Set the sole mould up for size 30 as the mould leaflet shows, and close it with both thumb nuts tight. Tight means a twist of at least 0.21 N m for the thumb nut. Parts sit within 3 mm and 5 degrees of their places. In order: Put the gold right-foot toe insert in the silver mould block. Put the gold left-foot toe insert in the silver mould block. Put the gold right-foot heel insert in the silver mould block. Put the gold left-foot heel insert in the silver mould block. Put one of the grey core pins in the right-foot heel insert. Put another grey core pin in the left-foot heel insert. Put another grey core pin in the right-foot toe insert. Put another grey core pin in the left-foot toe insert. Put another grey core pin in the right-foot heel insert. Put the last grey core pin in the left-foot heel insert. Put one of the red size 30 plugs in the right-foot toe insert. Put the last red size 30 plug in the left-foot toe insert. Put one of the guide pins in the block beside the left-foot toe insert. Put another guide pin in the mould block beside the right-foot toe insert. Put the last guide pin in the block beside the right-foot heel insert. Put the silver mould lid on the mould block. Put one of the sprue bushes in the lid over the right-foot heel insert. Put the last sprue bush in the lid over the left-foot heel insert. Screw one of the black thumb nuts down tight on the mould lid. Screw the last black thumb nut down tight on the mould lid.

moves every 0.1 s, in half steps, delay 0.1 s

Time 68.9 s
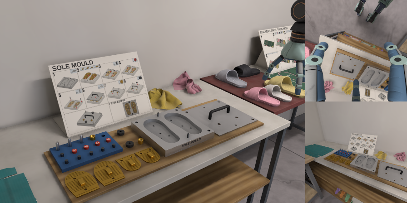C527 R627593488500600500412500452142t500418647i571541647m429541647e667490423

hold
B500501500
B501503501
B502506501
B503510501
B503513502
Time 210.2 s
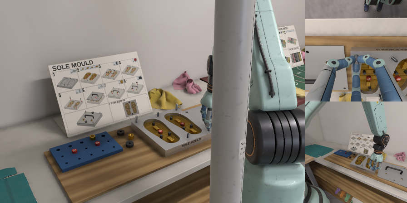C527 R563645497500600501400500491006t500490646i510506646m490506646e562515443

R500500500500502500500t500509496i488494494m512493493
R500500500500504500500t500503499i496498498m504498498
R500500500500500500500t500499500i501500500m499500500
R500498500500496500500t500497500i503502500m497502500
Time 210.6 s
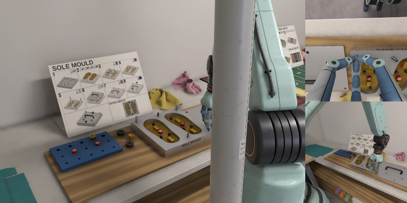C527 R563645497500600501400500492008t500489646i511506646m490506646e562515443

R500494500t500495500i504502500m496502500
R500492500
R500484500t500497500i501501500
R501476502500502500500t500494500i504502500m495503500
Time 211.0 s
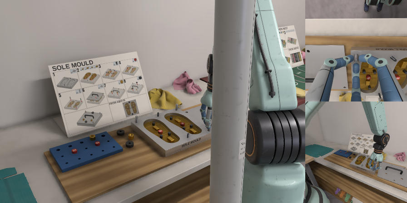C527 R563644497500600501400500490016t500484647i515508646m486508646e562514442

R506466513500510500500t500486500i511507500m488507500
R513462529500520500500
R525468557500538500500
R535478581500554500500
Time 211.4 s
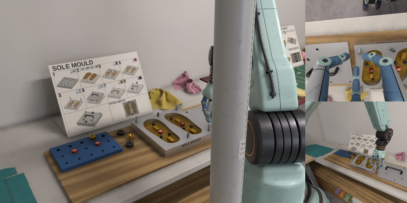C527 R565636502500600501400500501040t500471647i524514646m476514646e563512440

R542490593500562500500
R542496593500562500500
R542502593500564500500
R541508591500564500500
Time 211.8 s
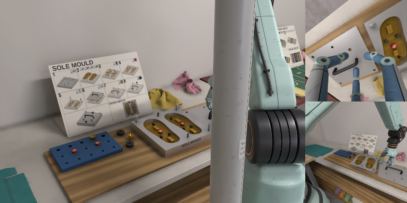C527 R573634521500600500411500545044t500470647i526515646m474515647e567521449

R541518589502560499500
R534526579502552499500
R523532553503538501500
R512530528503520501500
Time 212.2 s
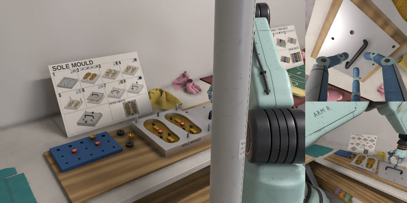C527 R581638539500600500437500578044t500470647i526515646m474515647e573537460

R504518509
hold
hold
R500500500
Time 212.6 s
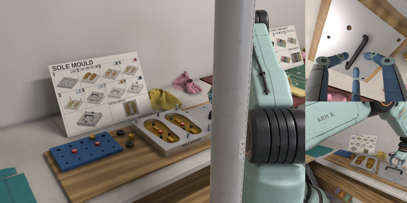C527 R582641541500600501442499581044t500470647i526515646m474515647e574542463

R500502500
R501512502
R501524502
R501532502
R500532500t500505500i496498500m504498500
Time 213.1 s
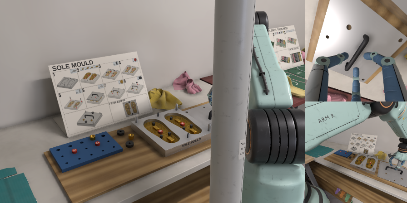C527 R582644541500600501441499581044t500470647i526515646m474515647e574544464

R500530500
R500526500t500505500i496498500m504498500
R500518500t500505500i496497500m504497500
R498510501t500505500i496497500m504497500
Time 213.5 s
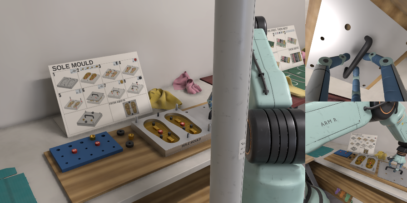C527 R582650542500600501441499581036t500475647i522513646m477513647e574547465

Rt500505500m504497500
R500502500t500505500i496498500m505498500
Rt500505500i496498500m505498500
Rt500505500i496498500m505498500
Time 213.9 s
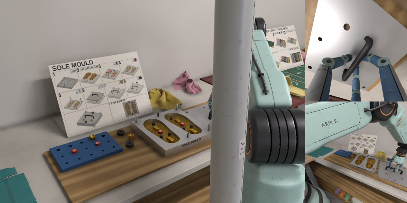C527 R582652542500600501441499581025t500481647i518511646m482510647e574548465

Rt500505500i496498500m504497500
Rt500505500i496498500m504497500
Rt500505500i496497500m505497500
Rt500505500i496497500m505497500
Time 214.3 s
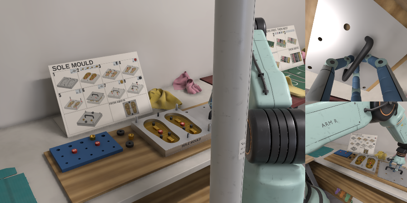C527 R582652542500600501441499581013t500487647i514508647m487508647e574548465

Rt500505500i496497500m505497500
Rt500503500i496498500m505497500
Rt500499500i495498500m505497500
Ri495497499m505497499
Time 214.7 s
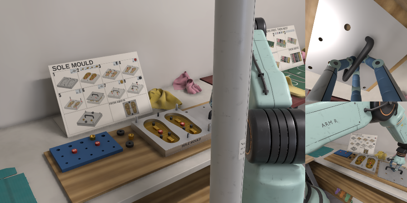C527 R582652542500600501441499581003t500492647i510505647m492505647e574548465

Ri495497500m501499499
Rt500506498i495497497m506496496
R500498500t500511495i491495493m512494492
R500494500t500514493i487493490m516491489
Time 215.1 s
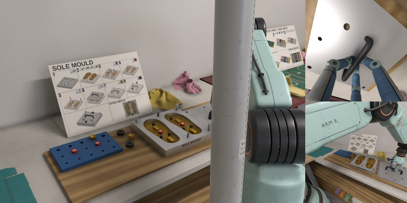C527 R582652542500600501441499581000t500490647i506504647m493503647e574548466

R500488500t500512494m515491490
R500480500
R500472500
R497464499
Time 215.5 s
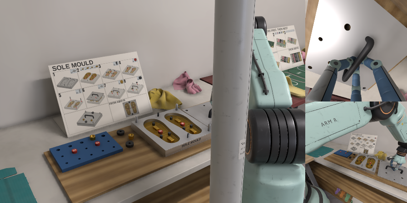C527 R582650542500600501441499581000t500493646i506504646m494503647e574547465

R494458496
R479448487
R463442475
R442448462
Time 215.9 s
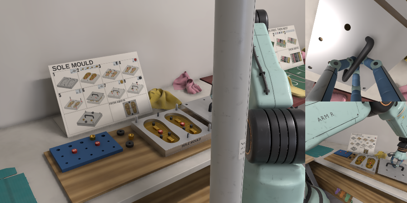C527 R580641540500600501441499581000t500493646i506504646m494503647e573540462

R427464451
R419480448
R418490446
R417496444
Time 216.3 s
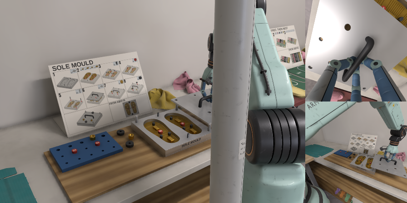C527 R566632531500600501441499581000t500493646i506504646m494503647e565528454

R415498443
R415498445
R418498446
R420500445
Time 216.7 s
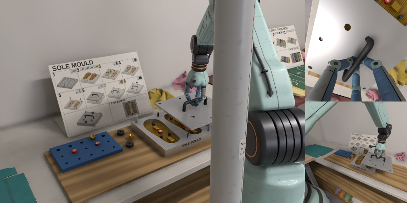C527 R547632518500600501441499581000t500493646i506504646m494503647e556520447

R421504447
R433506455
R446508465
R463510475
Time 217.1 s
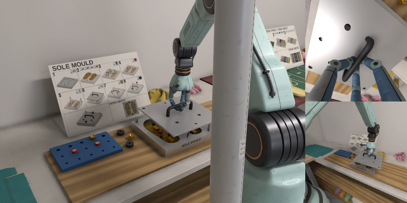C527 R531633507500600501442499581000t500493646i506504646m494503647e549516441

R478512485
R491508493
hold
hold
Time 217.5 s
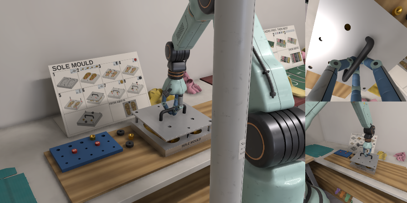C527 R525635503500600501442499581000t500493646i506504646m494503647e546516440

hold
R501504502497500499500
R501508502495500498500
R501510502i488492492
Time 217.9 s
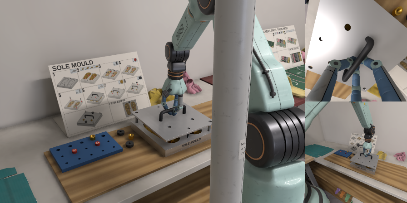C527 R525636503500600500441500581000t500493646i506504646m494503647e546517441

R500508500
R499508498
R500510500i488493492
R500514500
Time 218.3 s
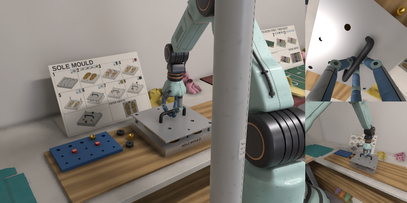C527 R525638503501600499441502581000t500493646i506504646m494503647e546518442

R500514500
R500516500
R500518500
R500518500
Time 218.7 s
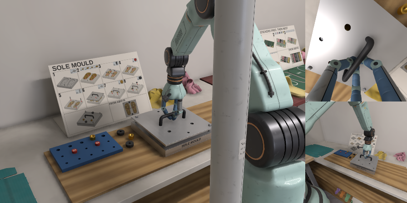C527 R525641504501600499441502581000t500493646i506504646m494503647e545520443

R500516500
R500512500
R500510500
hold
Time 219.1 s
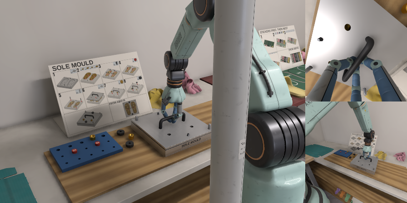C527 R525644504501600499441501581000t500493646i506504646m494503647e545522445

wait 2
Rt500508495i491494493m512493492
Rt500497498i501501498m500500497
Rt500485500i514508501m486508500
Rt500481500i518510501m481511500
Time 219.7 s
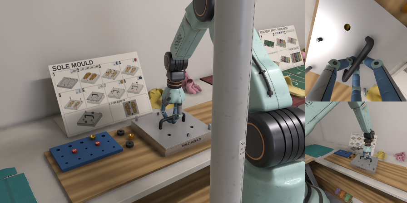C527 R525645504501600499441501581000t500491645i507504645m494504646e544522445

Rt500483502
Rt500491501
hold
hold
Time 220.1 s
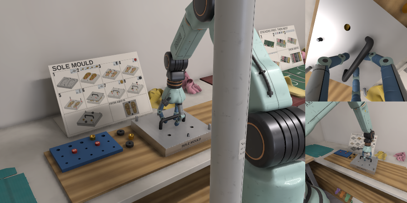C527 R525645504501600499441501581039t500472647i524513646m476514646e544522445

R500496500
R500486500
R500476500
R500466500
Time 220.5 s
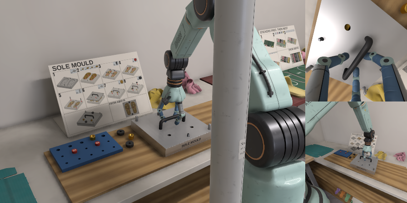C527 R525643504501600499441501581040t500472647i524514646m475514646e545521445

R500460500
R500458500
R487466495500494500500t500504499i496498500m503498500
R461486486500486500500
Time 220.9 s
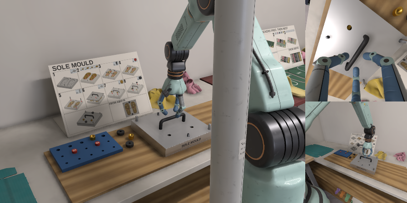C527 R525634504500600499441501581040t500472647i524514646m475514646e546517441

R436500478500478500500m503498500
R417504470502470499500t500503499i497498499m503498499
R411506466503468501500t500501500i499500500m501499500
R411508466501468502500t500503500i496498499m504498499
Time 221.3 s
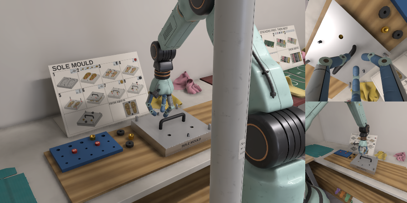C527 R511634498501600500427501569031t500476646i520511646m479512646e541517438

R412514468501468502500t500506498i491495497m508496497
R414522467501468502500t500499501i501501501m500501501
R422536470501472502500
R440550478501478502500
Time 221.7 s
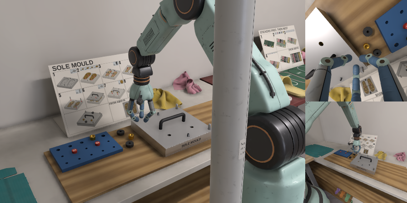C527 R492638491500600501413500549024t500479646i516510645m483510645e531520436

R461552486499486503500
R482544493498492501500m499500500
R493528499
R497512499501500502500
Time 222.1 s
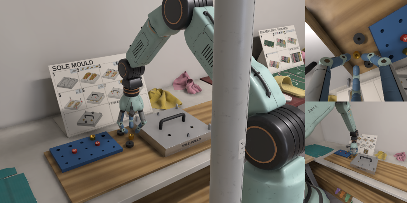C527 R484648488500600500409500541031t500476647i520512647m480512647e525526438

hold
hold
hold
R501510502t500501500i499499500m501499500
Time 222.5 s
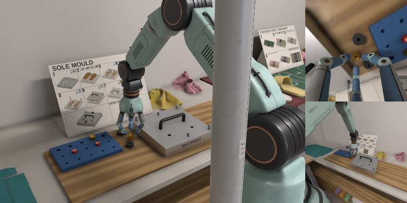C527 R484649488499600501409499541031t500476647i520512647m480512646e524527438

R501522502
R501526502
R500520500t500506500i495497500m504498500
R500512500m504498500
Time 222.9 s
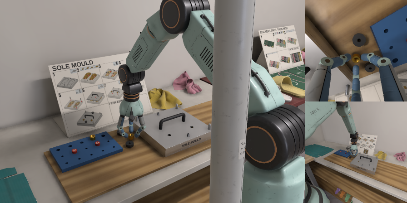C527 R484653489499600500409499541029t500477647i519511647m481511646e524529440

R500506500t500506500i495497500m504498500
Rt500506500i495497500m504498500
Rt500501499i499499499m504498500
Rt500502499i497498499m501499500
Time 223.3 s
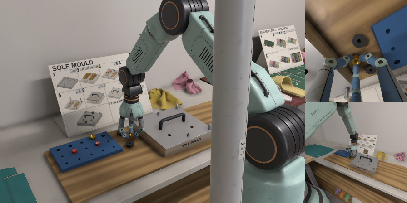C527 R484654488499600501409499541019t500483648i515509648m484509647e523530440

Rt500506497i492495496m506496497
Rt500510496i488493494m509494494
R500494500m510494494
R500488500m509495495
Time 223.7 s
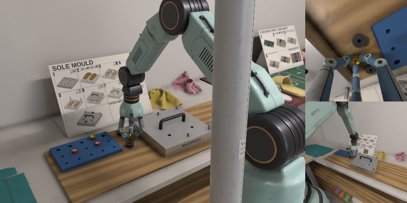C527 R484654489499600501409499541017t500484647i514508647m485508646e523530440

R500480500
R500472500
R503460501501498497500
R510446502501492497500
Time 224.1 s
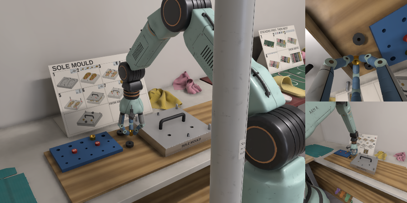C527 R484649489499600501409499541017t500484647i514508647m485509646e524528439

R531434506500476500500
R556430509500460500500
R578444514499444498500
R592462517499434498500t500510495i488492493m511493494
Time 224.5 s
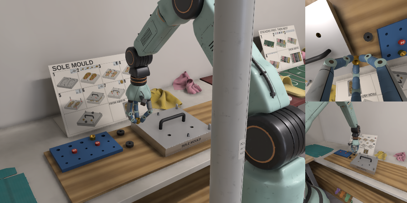C527 R493635490500600502402499520017t500484647i514508647m485509646e531519435

R597480519499428498500t500511495i486492492m513493493
R600492520499424498500i486491492m513492493
R605498520499422498500
R604500518499424498500
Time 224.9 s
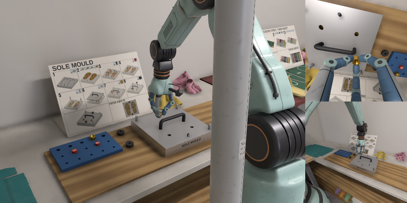C527 R515631494499600501406500466016t500485647i514508647m485508646e541513434

R601506517499424498500
R599514518499424498500
R590528518502432499500
R576540515502442499500
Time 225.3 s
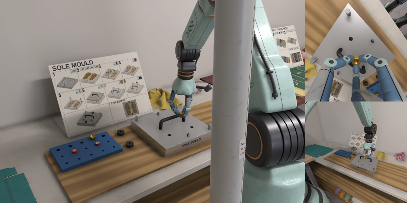C527 R536633498499600500438500421016t500485647i514508647m485508646e550511436

R551542508499462498500
R521534504499484498500
R507520501502494499500t500509496i488493494m511494494
Rt500508497i490494495m509495496
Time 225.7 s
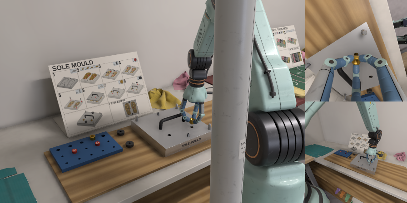C527 R546641500500600500459500409016t500485647i514508647m485508646e554515442

R499500498
hold
Rm509494495
hold
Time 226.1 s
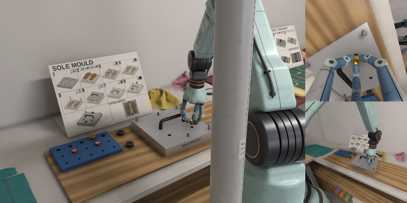C527 R546642500500600501459501409017t500484647i514508647m485509646e554515442

R500504500
R500512500
R501514502
R501510502
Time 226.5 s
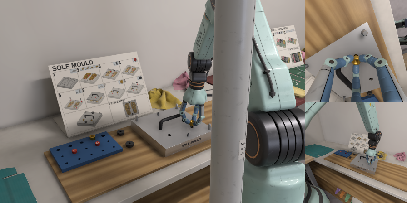C527 R546644500500600501459501409017t500484647i514508647m485508646e554516442

R500508500
R499508498
R500508500
R500508500
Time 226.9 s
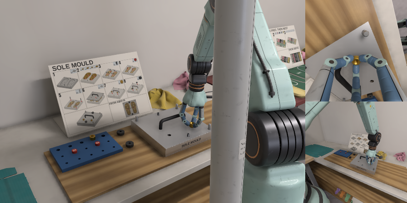C527 R546645500500600501459501409017t500484647i514508647m485508646e554517444

hold
R500502500
hold
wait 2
R500500500500504500500t500504498i495497498m505498498
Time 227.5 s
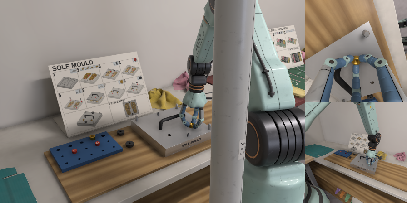C527 R546646500500600501459501409017t500484647i514508647m485508646e554518444

Rt500501500i499500500m501500500
R500498500t500498500i502501500m498501500
R500498500500496500500t500496500i504502500m496502500
R500496500t500493499i505503499m494503499
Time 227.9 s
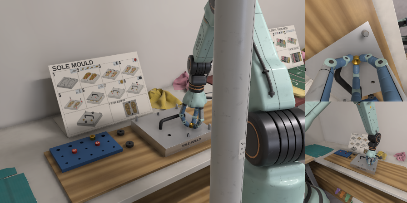C527 R546646500500600501458501409020t500483647i516509647m484510647e554518444

R500490500m495503500
R500482500t500497500m498501501
R497476499t500498500i502501500m499500500
R488464498t500499500
